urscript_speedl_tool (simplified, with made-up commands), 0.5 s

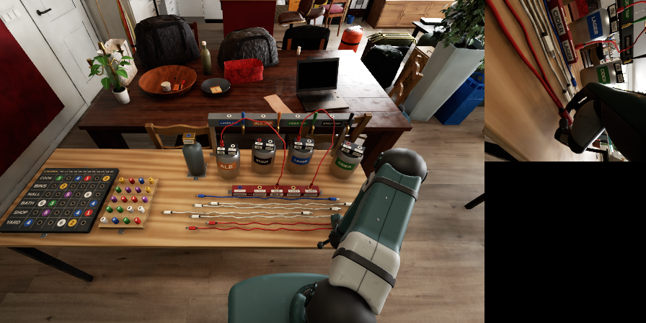R 439 929 400, 50 87 1, 6 -4 100, 2, tips 17 34 106, 18 59 108, 6 43 63. Base. Camera 949, 0 76 65, 100 0 0

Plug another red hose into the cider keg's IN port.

speedl(in_tool([-0.002, 0.009, -0.030, -0.04, 0.06, 0.08]), a=5)
rq_move(255)
set_thumb([0.000, 0.000, 0.000])
set_index([0.000, 0.000, 0.000])
set_middle([0.000, 0.004, -0.002])
set_base([0.000, 0.000, 0.000])
